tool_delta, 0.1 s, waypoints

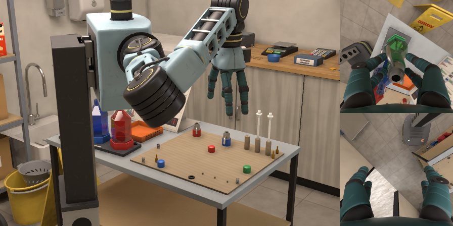R 131 354 1090, 0 100 0, -25 0 97, 112, tips 19 -66 131, 19 66 131, -19 66 131, -19 -66 131. L -430 615 2064, 0 100 0, 18 0 98, 36, tips 19 26 131, 19 -26 131, -19 -26 131, -19 26 131. Base. Camera 839, 0 33 94, 100 1 0

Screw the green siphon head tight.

R500499500i500500500m500500500r500500500 L500500502500500500501t500500500i500499500m500500500r500501500 B500501500
